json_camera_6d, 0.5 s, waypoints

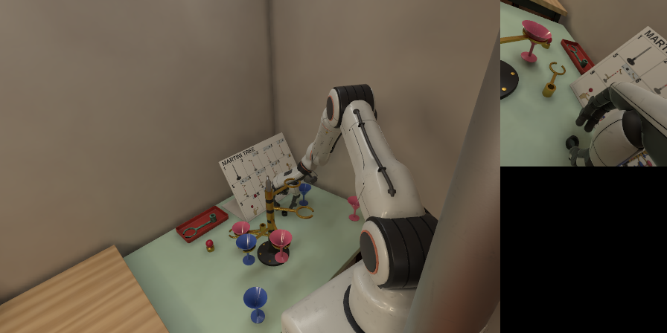R 154 178 1190, 6 88 47, -97 -5 22, 40, tips 21 36 177, 33 97 178, 9 97 178, -14 57 94, -30 56 84. Base. Camera 790, -9 -87 -48
{"arm": {"position": [0.154, 0.178, 1.190], "rotation": [-0.218, 0.475, -0.853, -0.974, -0.055, 0.218], "gripper": 0.040, "thumb": [0.021, 0.036, 0.177], "index": [0.033, 0.097, 0.178], "middle": [0.009, 0.097, 0.178], "ring": [-0.014, 0.057, 0.094], "little": [-0.030, 0.056, 0.084]}, "base": [0.000, 0.000, 0.000]}

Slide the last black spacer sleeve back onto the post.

{"arm": {"position": [0.159, 0.204, 1.205], "rotation": [-0.226, 0.488, -0.843, -0.972, -0.061, 0.225], "gripper": 0.040, "thumb": [0.021, 0.036, 0.177], "index": [0.033, 0.097, 0.178], "middle": [0.008, 0.097, 0.178], "ring": [-0.014, 0.058, 0.093], "little": [-0.030, 0.056, 0.084]}, "base": [0.000, 0.000, 0.000]}
